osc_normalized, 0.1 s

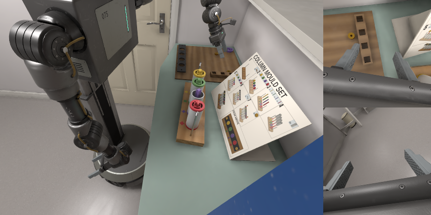R 16 -327 587, -71 -60 -37, -47 79 -39, 110. L 570 354 1046, 55 -10 -83, -17 -98 1, 72. Base. Camera 472 -544 1487, -18 65 -74, 95 30 2

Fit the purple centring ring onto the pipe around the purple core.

[0.000, 0.000, 0.000, 0.000, 0.000, 0.000, -1.00, 0.027, 0.159, -0.074, -0.002, -0.012, 0.105, -0.31, 0.000, 0.000, 0.000]
